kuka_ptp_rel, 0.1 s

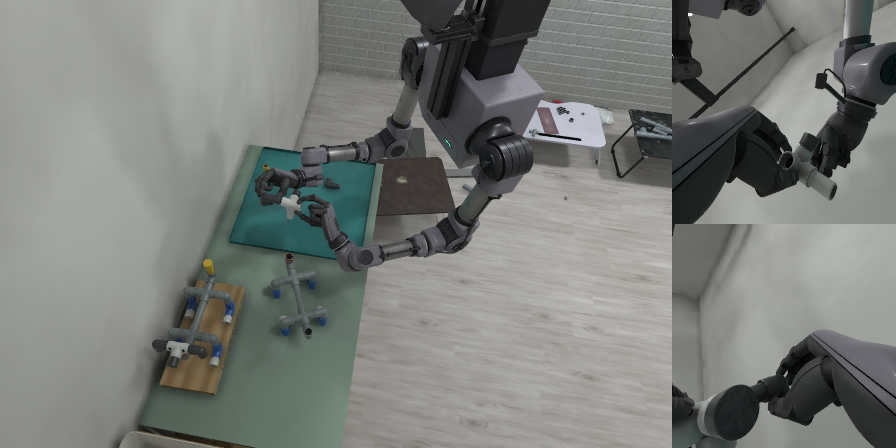R joints 4 -1 98 129 -23 -71, 588 -77 366, 67 74 1, 53 -49 69, 27, tips 15 23 124, 22 67 126, 5 62 125, -12 43 55, -28 40 51. L joints 2 -4 100 116 -63 -142, 501 -5 361, 79 -60 8, 44 47 -76, 20, tips 16 -28 124, 22 -65 125, 5 -62 125, -12 -43 56, -28 -40 50. Torso joints 586. Base. Camera 719 775 1428, -23 -53 -82, -93 35 3

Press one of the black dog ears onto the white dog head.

R: PTP_REL {A1 -0.77, A2 -0.70, A3 0.99, A4 -1.80, A5 -0.20, A6 1.05}
R: GRIP(11.5)
L: GRIP(5.1)
